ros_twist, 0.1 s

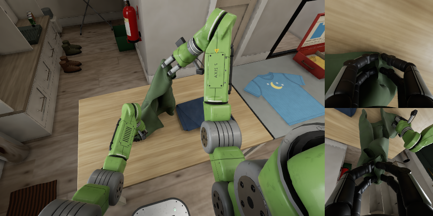R 587 -170 1236, 42 43 -80, -60 79 11, 0, tips 19 -12 146, 18 0 139, -18 8 144, -18 -8 144. L 518 17 833, 0 0 -100, -34 94 0, 1, tips 18 10 143, 18 -7 141, -18 -10 142, -18 9 142. Base. Camera 105 -19 1651, 57 -15 -81, -25 -97 0

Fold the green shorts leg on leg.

right_twist: {linear: {x: 0.000, y: 0.000, z: 0.000}, angular: {x: 0.00, y: 0.00, z: 0.00}}
right_gripper: {position: 0.000}
right_thumb: {thumb_x: 0.000, thumb_y: 0.000, thumb_z: 0.000}
right_index: {index_x: 0.000, index_y: 0.000, index_z: 0.000}
right_middle: {middle_x: 0.000, middle_y: 0.000, middle_z: 0.000}
right_ring: {ring_x: 0.000, ring_y: 0.000, ring_z: 0.000}
left_twist: {linear: {x: 0.000, y: 0.000, z: 0.000}, angular: {x: 0.00, y: 0.00, z: 0.00}}
left_gripper: {position: 0.005}
left_thumb: {thumb_x: 0.000, thumb_y: 0.013, thumb_z: 0.009}
left_index: {index_x: 0.000, index_y: -0.015, index_z: 0.008}
left_middle: {middle_x: 0.000, middle_y: -0.018, middle_z: 0.012}
left_ring: {ring_x: 0.000, ring_y: 0.018, ring_z: 0.011}
cmd_vel: {linear: {x: 0.000, y: 0.000}, angular: {z: 0.00}}
